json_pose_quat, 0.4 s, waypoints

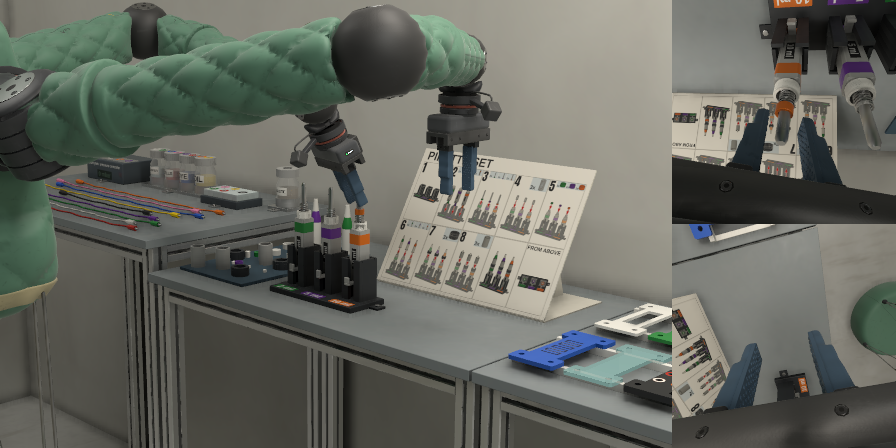R 726 -466 274, 0 0 -100, -100 -7 0, 46. L 754 -179 209, 41 -9 -91, 21 98 0, 29. Camera -619 -1731 591, 64 74 -20, 76 -65 0
{"right": {"position": [0.726, -0.466, 0.274], "rotation": [0.002, -0.733, 0.681, 0.001], "gripper": 0.046}, "left": {"position": [0.754, -0.179, 0.209], "rotation": [0.215, 0.104, 0.971, -0.023], "gripper": 0.029}}

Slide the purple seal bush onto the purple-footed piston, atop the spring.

{"left": {"position": [0.726, -0.138, 0.284], "rotation": [0.196, 0.130, 0.972, -0.024]}}
